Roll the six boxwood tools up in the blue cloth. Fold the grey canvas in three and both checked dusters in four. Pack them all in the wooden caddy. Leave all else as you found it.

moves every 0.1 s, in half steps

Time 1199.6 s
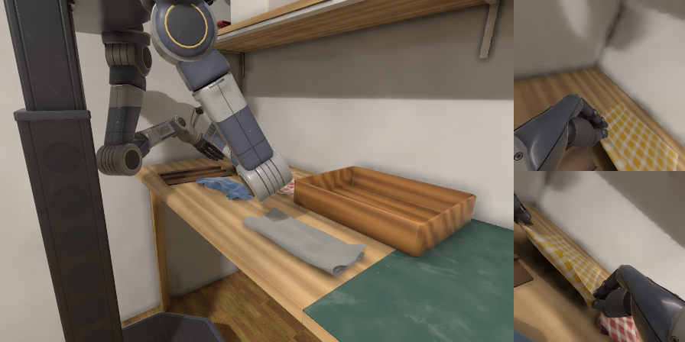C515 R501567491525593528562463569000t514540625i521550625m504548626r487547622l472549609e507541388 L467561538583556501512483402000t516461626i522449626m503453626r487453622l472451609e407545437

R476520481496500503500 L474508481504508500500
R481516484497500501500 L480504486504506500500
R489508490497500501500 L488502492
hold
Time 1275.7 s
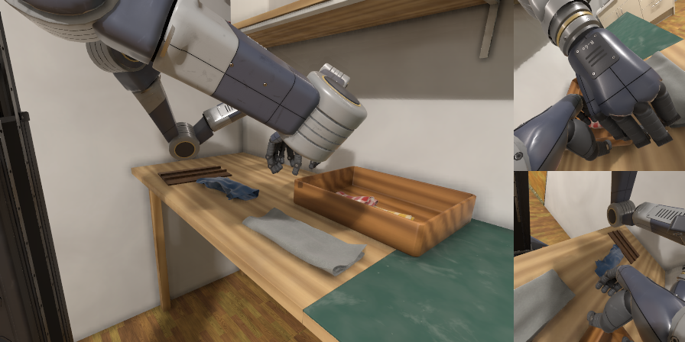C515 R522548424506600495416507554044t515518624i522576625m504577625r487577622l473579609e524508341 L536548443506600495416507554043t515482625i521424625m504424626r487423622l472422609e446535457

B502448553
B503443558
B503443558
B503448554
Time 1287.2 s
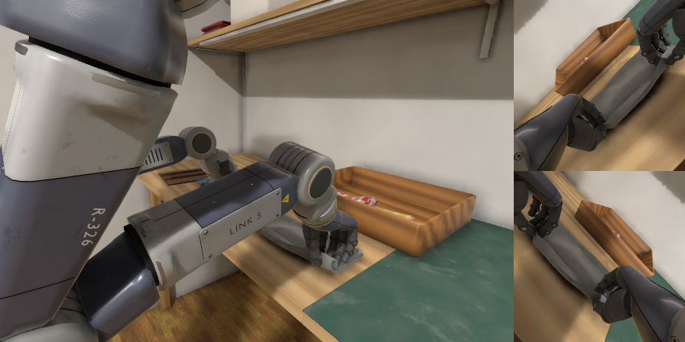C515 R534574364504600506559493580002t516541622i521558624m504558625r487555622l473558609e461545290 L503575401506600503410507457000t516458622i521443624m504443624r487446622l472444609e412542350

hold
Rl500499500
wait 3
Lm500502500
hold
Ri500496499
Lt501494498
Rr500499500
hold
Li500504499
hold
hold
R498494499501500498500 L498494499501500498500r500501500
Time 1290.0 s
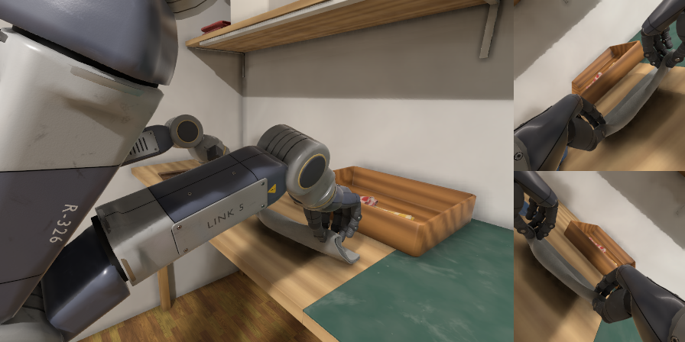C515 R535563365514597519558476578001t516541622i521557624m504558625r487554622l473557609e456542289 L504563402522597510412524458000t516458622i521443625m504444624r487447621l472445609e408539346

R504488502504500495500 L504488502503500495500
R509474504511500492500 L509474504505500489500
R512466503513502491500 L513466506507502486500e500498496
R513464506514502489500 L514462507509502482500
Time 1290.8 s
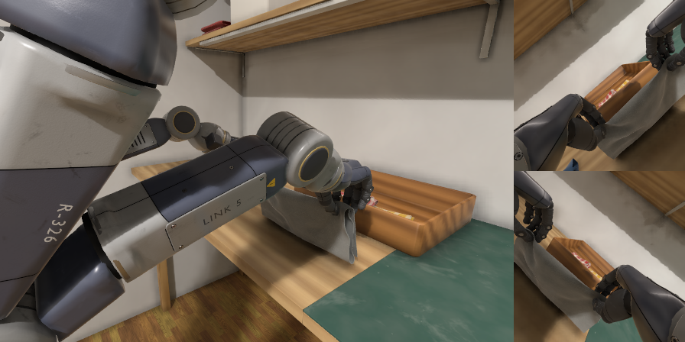C515 R541549368527590535555456571001t516541622i521557624m504558625r487554622l473557609e455542289 L511549406540590518418544463000t516458622i521443625m504444624r487447621l472445609e408540348

R516458508512502490500 L518460509505502485500
R517458506512502490500 L520460510504502487500
R519462507511502492500 L521462512506502487500
R520466510510502494500 L523464513505502489500
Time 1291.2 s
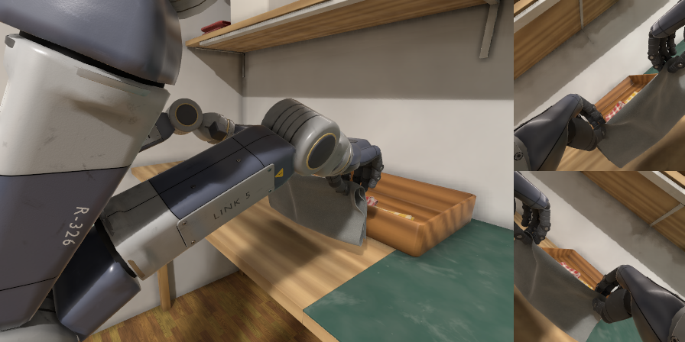C515 R545541369533585541553447567001t516541622i521557624m504558625r487554622l473557609e459544290 L515542408548585521422552466000t516458622i521443625m504444624r487447621l472445609e410543353

R523468513510502494500 L526468515505502489500
R527470513511502492500 L528472516505502489500
R531474515508502493500 L532474518505502489500
R530476517508502493500 L533474518503502490500
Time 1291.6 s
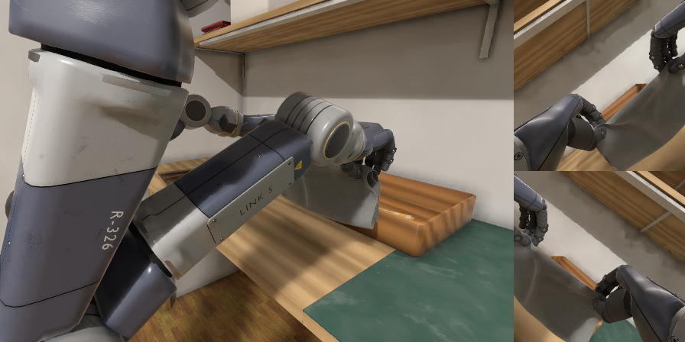C515 R552534373538580547551440562001t516541622i521557624m504558625r487554622l473557609e467547291 L522534412556579524426561470000t516458622i521443625m504444624r487447621l472445609e415547362

R524480514507502495500 L527480518502502492500
R517486511504502495500 L520484514503500493500
R509490504
L501496498
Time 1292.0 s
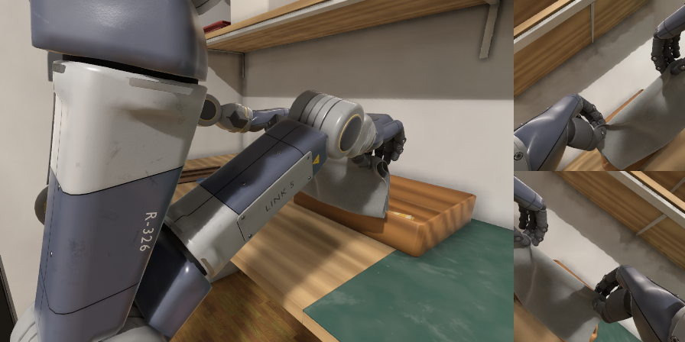C515 R556530376542577549549436559001t516541622i521557624m504558625r487554622l473557609e474549291 L528531416559577525429564471000t516458622i521443625m504444624r487447621l472445609e418549369

hold
hold
hold
hold
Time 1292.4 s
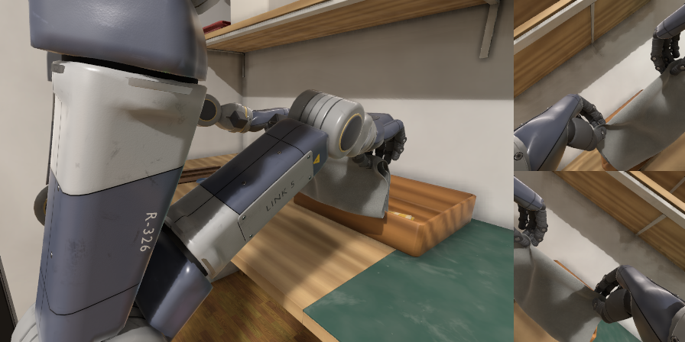C515 R556530376542577549549436559001t516541622i521557624m504558625r487554622l473557609e474549291 L528531415560576525429565471000t516458622i521443625m504444624r487447621l472445609e418549368

hold
hold
hold
hold
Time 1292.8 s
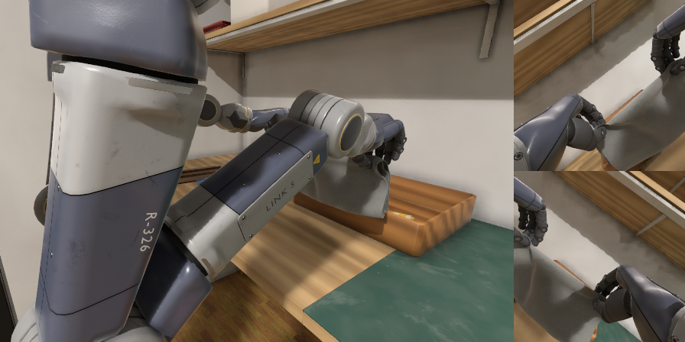C515 R556530376542577549549436559001t516541622i521557624m504558625r487554622l473557609e474549291 L528531415560576525429565471000t516458622i521443625m504444624r487447621l472445609e418549368

hold
hold
hold
hold
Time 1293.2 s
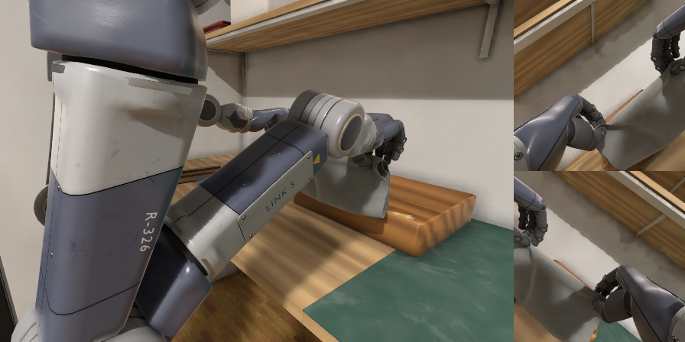C515 R556530376542577549549436559001t516541622i521557624m504558625r487554622l473557609e474549291 L528531415560576525429565471000t516458622i521443625m504444624r487447621l472445609e418549368

R514496511 L514496511
R532494525 L531494524
R546494533 L543494534
R551494538 L551494538
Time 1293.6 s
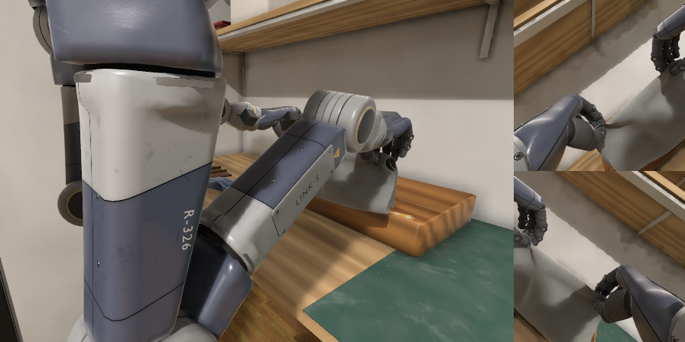C515 R563530380541577549549436559001t516541622i521557624m504558625r487554622l473557609e486550292 L534530420560576525429564471000t516458622i521443625m504444624r487447621l472445609e423550379

R553492541 L554492540
R555490542 L556490541
R556492541 L557492543
R556494541 L556494541
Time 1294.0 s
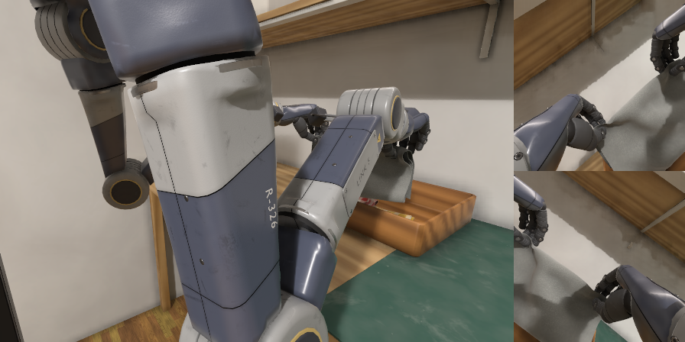C515 R575528390541577549549436559001t516541622i521557624m504558625r487554622l473557609e506549295 L547529429559577525429564471000t516458622i521443625m504444624r487447621l472445609e433548398

R554496540 L554496540
R554498540 L553500541500500500500
R556500541e565472518 L555502542e539470557
R557502543500500500500 L557502543500500500500e541466553
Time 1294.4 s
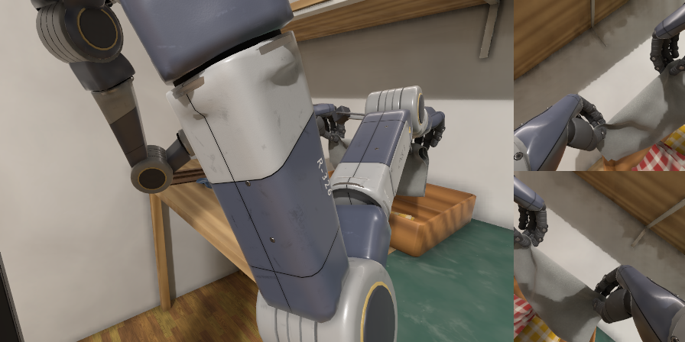C515 R588528399541577549549436559001t516541622i521557624m504558625r487554622l473557609e521543299 L559529439559577524429564471000t516458622i521443625m504444624r487447621l472445609e442543410

R558504541499500502500 L558504541499500502500
R556506541 L556504541
R552506539499500502500 L552504539499500502500
R547506536 L547506536
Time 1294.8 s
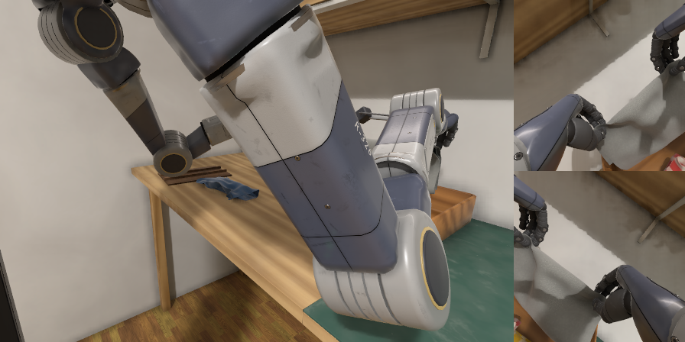C515 R601530409540578548550438560001t516541622i521557624m504558625r487554622l473557609e532536305 L572530448557578523427562470000t516458622i521443625m504444624r487447621l472445609e451535419

R541508531498500499500 L541508531499500502500
R536512526497500501500 L538512527
R534518526 L536518526499500502500
R535524524497500501500 L535526524
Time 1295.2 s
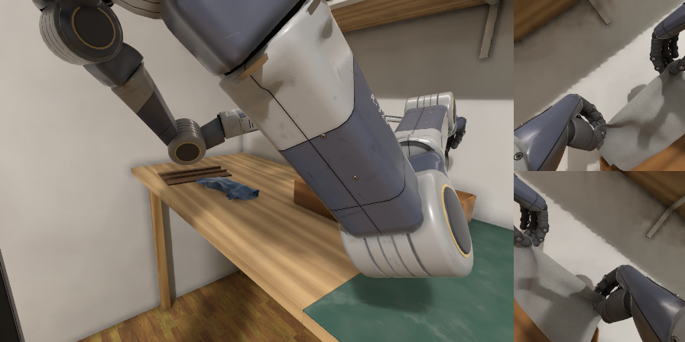C515 R610533415539579547551439561001t516541622i521557624m504558625r487554622l473557609e539530310 L582533455556580522426560470000t516458622i521443625m504444624r487447621l472445609e459529423

R532530525497500501500 L532530522501500503500
R529534523499500502500 L528534520500500504500
R523536518497500501500 L523534518
R517534511497500501500 L518534513499500502500
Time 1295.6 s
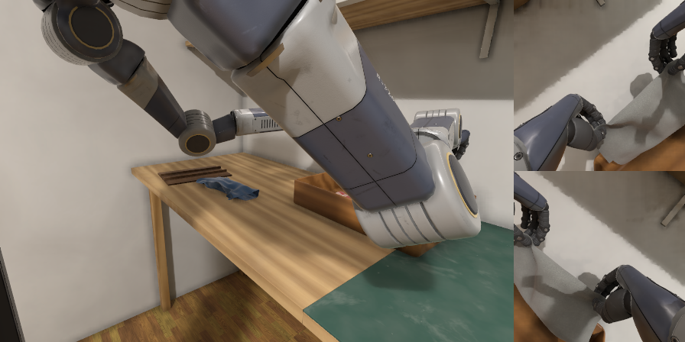C515 R616540420538581545552441562001t516541622i521557624m504558625r487554622l473557609e542524316 L588540460554581522425558470000t516458622i521443625m504444624r487447621l472445609e465524424

R508530506499500502500 L510532507499500502500
R504528502499500502500 L504528502499500502500
R498524499497500501500 L496526498
R495524497 L493524497499500502500
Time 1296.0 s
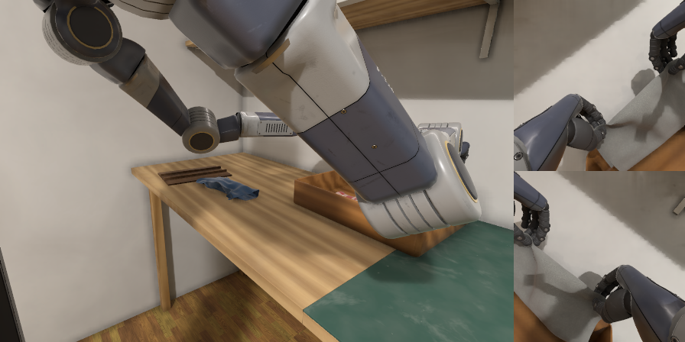C515 R619548422536582544553443563001t516541622i521557624m504558625r487554622l473557609e543523317 L590548461553582521424557469000t516458622i521443625m504444624r487447621l472445609e467523423

R491522496499500502500 L492522494
R490518493 L493516492499500502500
R485514486497500501500 L484512488498500504500
R476510481496500503500 L476510481498500504500
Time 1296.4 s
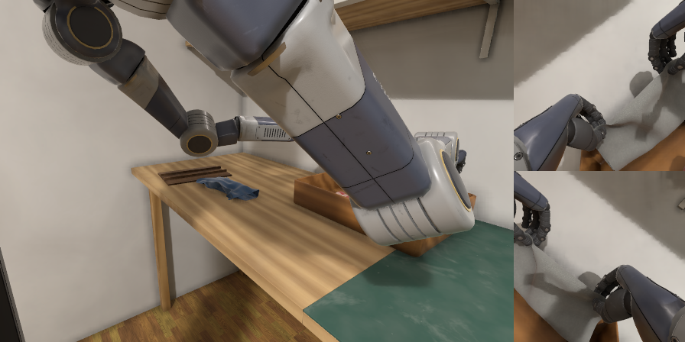C515 R617552421536583543553444564001t516541622i521557624m504558625r487554622l473557609e541525316 L589552460552583521423556469000t516458622i521443625m504444624r487447621l472445609e465525422

R473506482496500503500 L474508481498500504500
R477506484496500503500 L477506484498500504500
R485504490 L486504491
hold
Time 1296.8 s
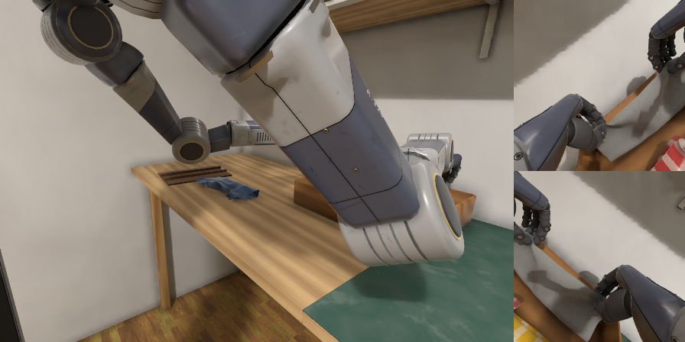C515 R612554417534585541554447565001t516541622i521557624m504558625r487554622l473557609e538529313 L584554457549585520422553468000t516458622i521443625m504444624r487447621l472445609e461529421

L498498499
R498498499
hold
hold
L497498496
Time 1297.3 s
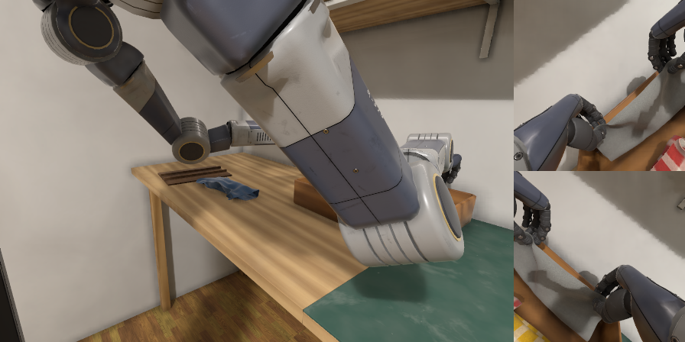C515 R612554417534585541554447565001t516541622i521557624m504558625r487554622l473557609e538529313 L584554457549585520421553468000t516458622i521443625m504444624r487447621l472445609e461529421

R496496498 L497496496
hold
hold
hold
R504488502 L502488501
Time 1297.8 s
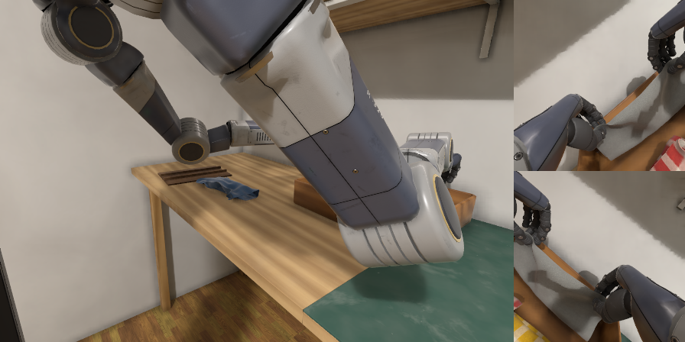C515 R612554417534585541554447565001t516541622i521557624m504558625r487554622l473557609e538529313 L583554456549585520421553468000t516458622i521443625m504444624r487447621l472445609e461529421

R506478505 L506478505501500498500
R509472509501500498500 L512472508
R513470511 L514472509501500498500
R515476510503500499500 L514478509501500498500
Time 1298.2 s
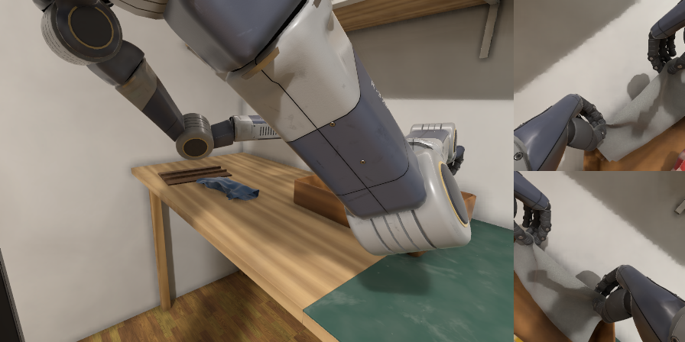C515 R615549419534584541554446565001t516541622i521557624m504558625r487554622l473557609e541526315 L586549458550584520422554468000t516458622i521443625m504444624r487447621l472445609e464526422

R515486510 L514484511
R516492512504500497500 L518490513502500496500
R520494514 L520496514
R521498517502500496500 L522498515502500496500
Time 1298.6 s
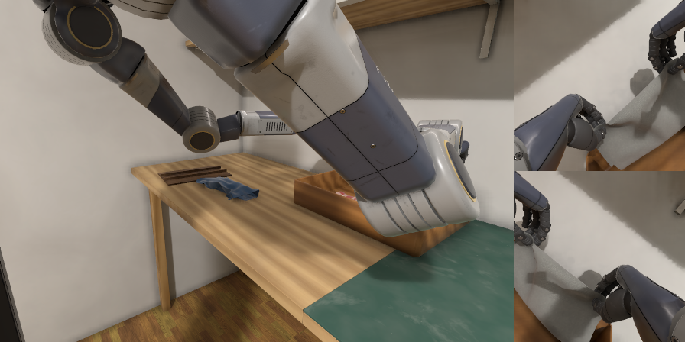C515 R619547422535583543553445564001t516541622i521557624m504558625r487554622l473557609e544522318 L590547461551583521423555469000t516458622i521443625m504444624r487447621l472445609e468521424

R521496517504500497500 L522496515502500496500
R516496512 L516498512
R512496508 L511496510501500498500
R505500504501502498500 L505498503
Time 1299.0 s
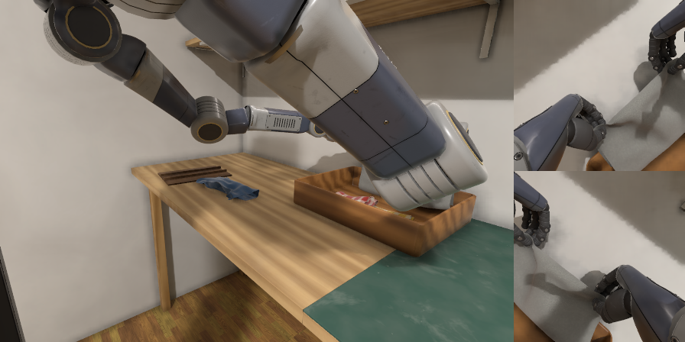C515 R624547425536582544552443563001t516541622i521557624m504558625r487554622l473557609e547516322 L595547465553582521424557469000t516458622i521443625m504444624r487447621l472445609e472516425

R500502500 L500502500
R496508498500500500500 L496508498
R495510497 L495512496
R493512497497500501500 L495514496499498502500
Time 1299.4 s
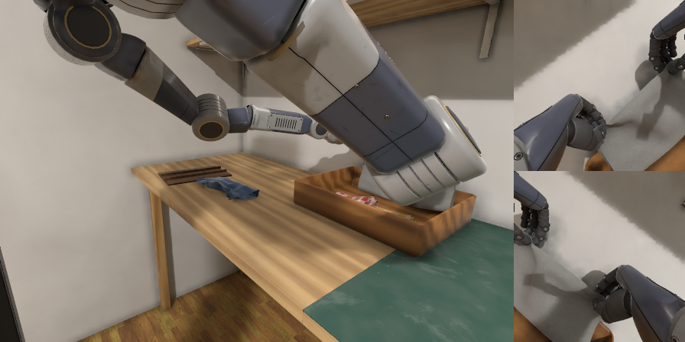C515 R624549425537582544553443563001t516541622i521557624m504558625r487554622l473557609e546515323 L595549465553582521424557469000t516458622i521443625m504444624r487447621l472445609e473515425

R491512496 L495512493
R486508493499500502500 L488508488499500502500
R479506488499500502500 L483506485
R473504482 L476504481499500502500
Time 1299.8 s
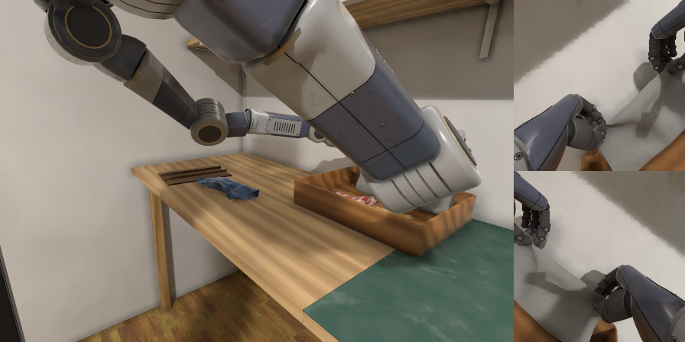C515 R623551425536583543553444564001t516541622i521557624m504558625r487554622l473557609e545518322 L594551464552583521423556469000t516458622i521443625m504444624r487447621l472445609e472518423

R470504479497500501500 L470504479499500502500e473528500
R471506477e489526477 L470506479499500502500e473526500
R472506480499500502500 L472508480498500504500e478524494
R474510481496500505500 L473510478497500505500
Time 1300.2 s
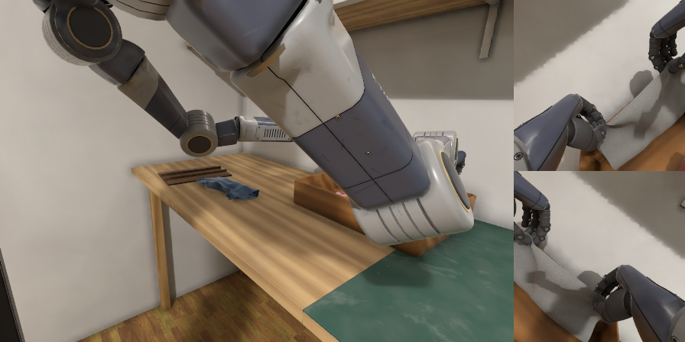C515 R616553420535584542554446564001t516541622i521557624m504558625r487554622l473557609e541526316 L588553459550584520422554468000t516458622i521443625m504444624r487447621l472445609e465525422

R473514482493500505500 L472514480498500508500
R475514483493500505500 L477514484498500508500
R480510486496500505500 L483510485497500505500
R488506492 L489506490498500504500
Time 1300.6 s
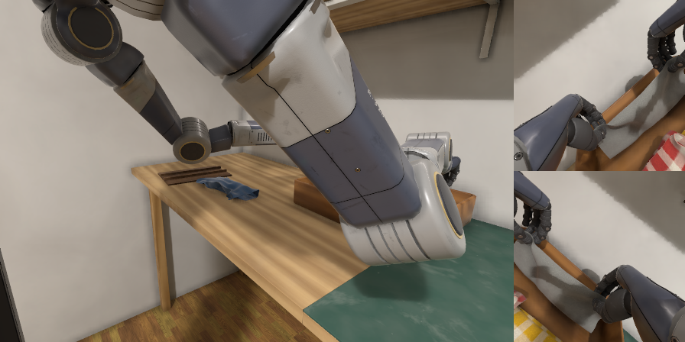C515 R612556416532587538556450566001t516541622i521557624m504558625r487554622l473557609e539529313 L583556456546587519420550467000t516458622i521443625m504444624r487447621l472445609e462529421

hold
hold
hold
hold
R490502493496500503500 L490502493498502504500
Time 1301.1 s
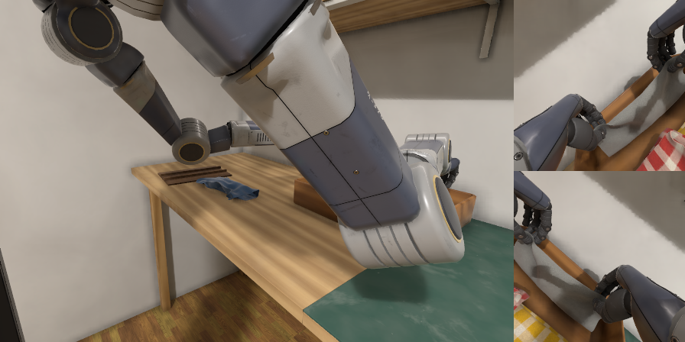C515 R611556416531587538556451567001t516541622i521557624m504558625r487554622l473557609e538530313 L582557456545587519419549467000t516458622i521443625m504444624r487447621l472445609e461529421

R484506488493500505500 L484506488497502507500
R478508485492500507500 L479508483496500509500
R477510484489500508500 L477512482495500511500
R478512485489500508500 L479512483495500511500
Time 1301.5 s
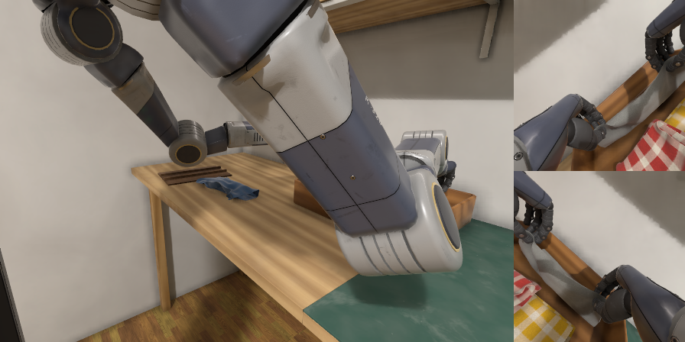C515 R607559413527591532558458570001t516541622i521557624m504558625r487554622l473557609e537531312 L578559453539591516416542466000t516458622i521443625m504444624r487447621l472445609e459530420

R482512487492500507500 L483512485497500512500
R484514488493500505500 L484514488497500512500
R485514490493500505500 L486514489496500509500
R488514492493500505500 L486514491497500507500
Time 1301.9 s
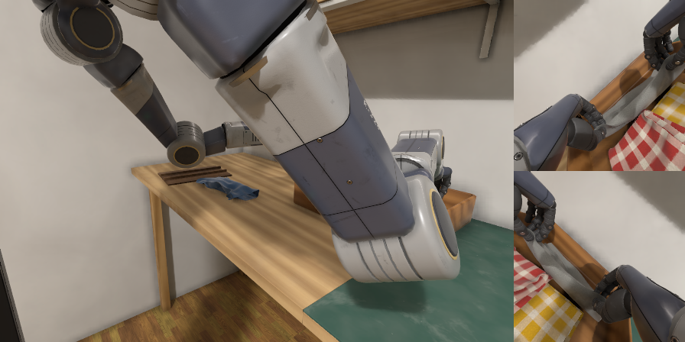C515 R603562410522594527560465572001t516541622i521557624m504558624r487554622l473557609e536532311 L575562450532594513413534465000t516458622i521443625m504444624r487447621l472445609e458531420

R489514495493498505500 L490514493497500507500
R493514497493498505500 L493514497497500507500
R496514498496500505500 L497514496499500506500
R496512498 L499514497500500504500
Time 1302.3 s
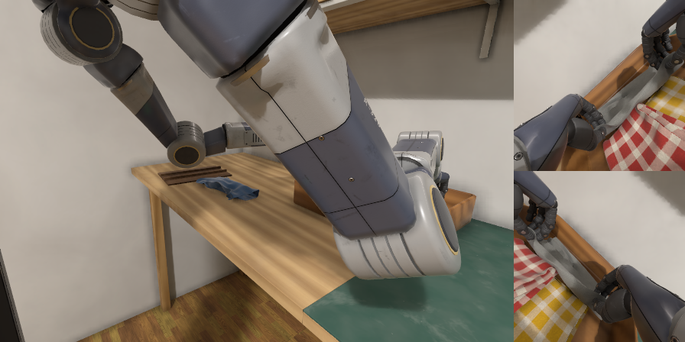C515 R602566410518596522561471574001t516541622i521557624m504558624r487554622l473557609e537531311 L573566449527596511411529464000t516458622i521443625m504444624r487447621l472445609e459531420

R496510498499500502500 L498510499498500504500
R499506497497500501500 L498504499
hold
R498498499
